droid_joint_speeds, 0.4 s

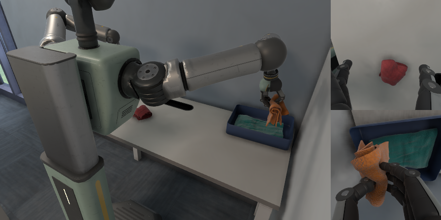R joints 118 57 -127 76 -70 4 16, 622 -537 199, 23 -16 -96, -1 99 -17, 9, tips 0 -22 144, 23 -2 145, 0 5 148, -23 -2 145. L joints 121 50 -126 126 -69 9 -23, 434 255 155, 0 0 -100, 100 -7 0, 126, tips 0 76 145, 23 -103 129, 0 -74 147, -23 -101 131. Torso joints 683. Base. Camera -426 -589 726, 73 45 -52, 52 -85 -1

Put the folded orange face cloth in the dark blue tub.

[-0.13, -0.16, -0.03, -0.42, 0.13, 0.09, -0.24, 1.00, 0.000, 0.000, 0.000, 0.000, 0.000, 0.000, 0.000, 0.000, 0.000, 0.000, 0.000, 0.000, 0.00, 0.00, 0.00, 0.01, 0.00, 0.00, 0.00, 0.00, 0.000, 0.000, 0.000, 0.000, 0.000, 0.000, 0.000, 0.000, 0.000, 0.000, 0.000, 0.000, 0.000, 0.000, 0.000, 0.000]
